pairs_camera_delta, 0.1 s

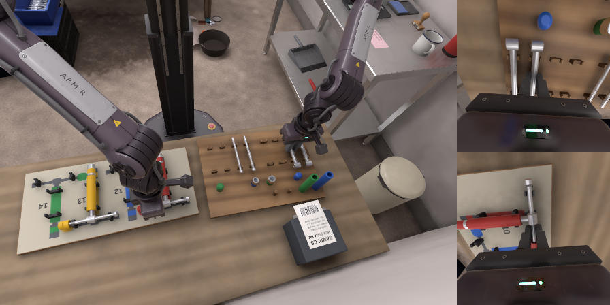R -194 142 681, -11 48 87, 25 86 -44, 10. L 203 -13 823, -10 48 87, -97 13 -19, 11. Base. Camera 1522, 11 -48 -87

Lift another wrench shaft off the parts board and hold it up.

R: position x=+0 y=+1 z=+0 rotation rx=+0.0 ry=+0.0 rz=+0.1 grip=+8 | L: position x=+0 y=+0 z=+1 grip=-11 | base forward=+0 left=+0 turn_left=+0.0
